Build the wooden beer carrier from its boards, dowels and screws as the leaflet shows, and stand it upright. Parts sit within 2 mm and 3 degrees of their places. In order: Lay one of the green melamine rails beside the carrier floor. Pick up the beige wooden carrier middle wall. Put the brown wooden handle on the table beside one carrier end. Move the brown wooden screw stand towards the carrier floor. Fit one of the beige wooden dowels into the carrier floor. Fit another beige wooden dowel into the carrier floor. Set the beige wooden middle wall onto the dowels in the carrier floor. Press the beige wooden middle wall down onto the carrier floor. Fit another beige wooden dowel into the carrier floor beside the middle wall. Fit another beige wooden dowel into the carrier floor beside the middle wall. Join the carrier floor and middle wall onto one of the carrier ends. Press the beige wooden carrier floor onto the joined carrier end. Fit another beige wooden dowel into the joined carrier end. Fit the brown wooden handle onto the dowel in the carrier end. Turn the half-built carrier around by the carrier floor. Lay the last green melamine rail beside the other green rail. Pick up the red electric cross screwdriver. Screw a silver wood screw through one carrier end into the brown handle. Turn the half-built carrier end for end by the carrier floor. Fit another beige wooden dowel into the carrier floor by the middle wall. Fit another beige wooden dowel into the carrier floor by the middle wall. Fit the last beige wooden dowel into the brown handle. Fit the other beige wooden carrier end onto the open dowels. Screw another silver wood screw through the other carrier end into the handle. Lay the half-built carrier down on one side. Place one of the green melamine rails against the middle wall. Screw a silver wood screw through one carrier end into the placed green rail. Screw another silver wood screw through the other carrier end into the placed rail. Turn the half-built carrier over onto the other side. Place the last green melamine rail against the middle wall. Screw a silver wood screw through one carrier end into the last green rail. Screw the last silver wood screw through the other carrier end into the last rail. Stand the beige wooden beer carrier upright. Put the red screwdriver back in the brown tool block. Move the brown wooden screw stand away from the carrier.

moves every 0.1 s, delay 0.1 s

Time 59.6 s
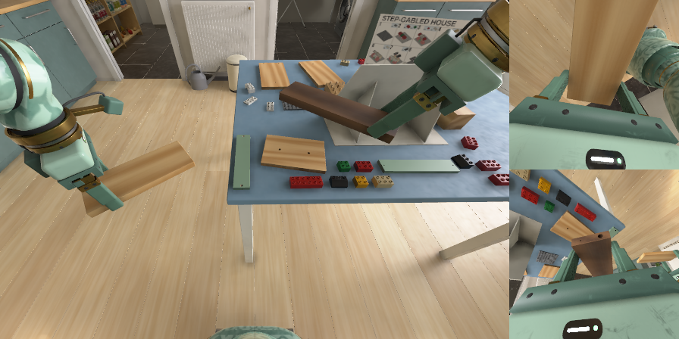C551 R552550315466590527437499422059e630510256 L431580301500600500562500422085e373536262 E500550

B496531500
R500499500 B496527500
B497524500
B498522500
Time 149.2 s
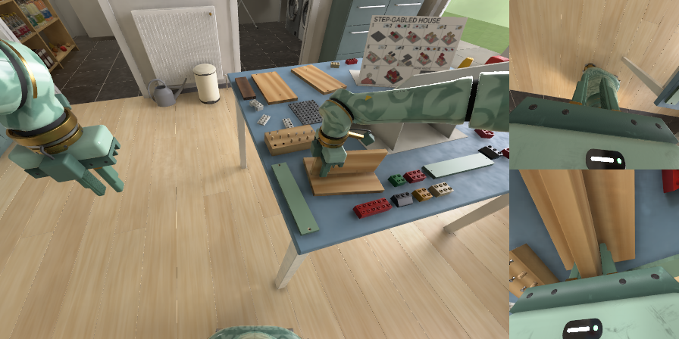C550 R552616343507600502506501400022e595531297 L431580301500600500597500526022e371530262 E500550

hold
R502505500500500498500
R503497501500500500500
R519494502500500503500
R539493502499500506500
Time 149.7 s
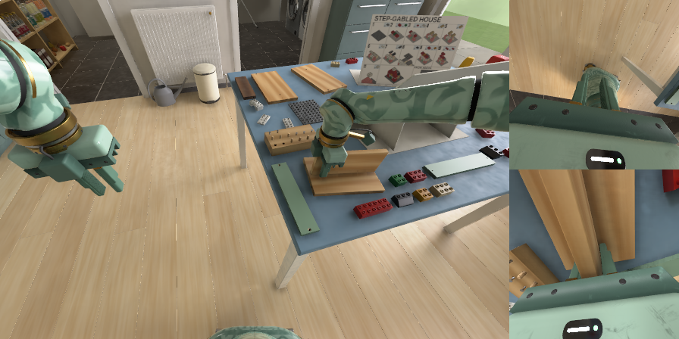C551 R552615342505600501506501400022e598530294 L431580300500600500597500526022e371529260 E500550

R550496501499500507500
R551498501499500508500
R550499501499499508500
R547501501499499507500
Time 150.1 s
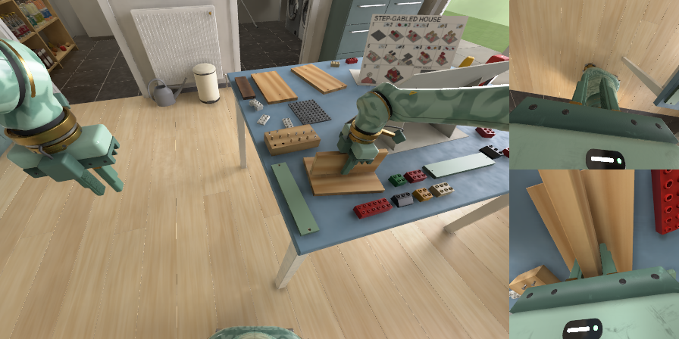C551 R573614344494600500506501400022e612532284 L431580301500600500597500526022e370530261 E500550

R530506500499500504500
R511511500
R500513500
R499515499
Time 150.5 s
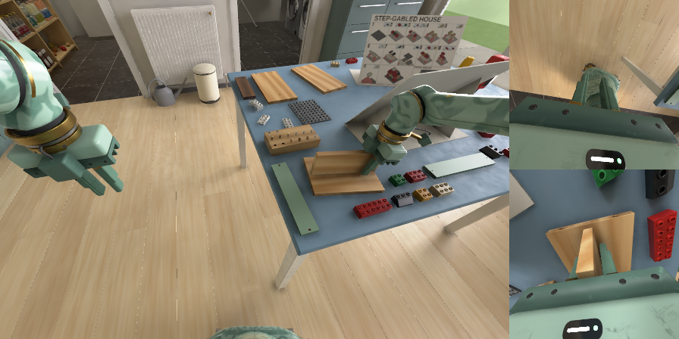C551 R583615345489599500506501400022e616534282 L431580301500600500597500526022e371530261 E500550

R499516499
R498516499
hold
hold
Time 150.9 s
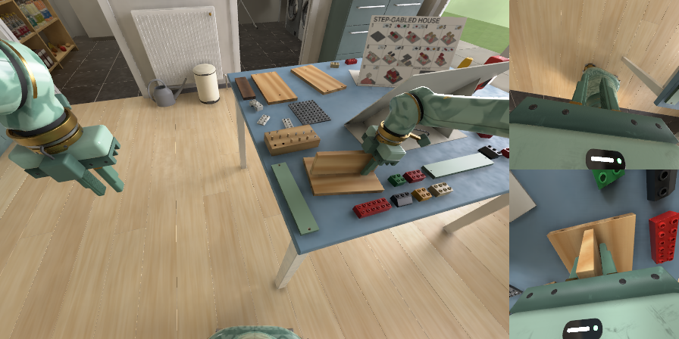C550 R584616345490600501506501400022e615535283 L431580301500600500597500526022e371530262 E500550

R498506499499500501500
R496497500500500500500
R479494499500500497500
R461493497500500493500
